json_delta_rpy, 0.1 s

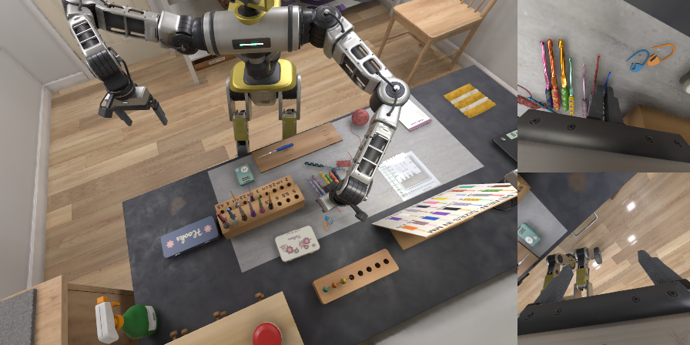R 323 -335 254, 0 0 -100, 0 -100 0, 110. L 487 244 16, -25 -17 -95, 56 -83 0, 4. Base. Camera 822 113 835, -47 -12 -87, -6 99 -10

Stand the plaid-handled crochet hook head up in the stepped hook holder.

{"left": {"position": {"x": 0.0, "y": 0.3, "z": 0.9}, "grip": 0.00}}
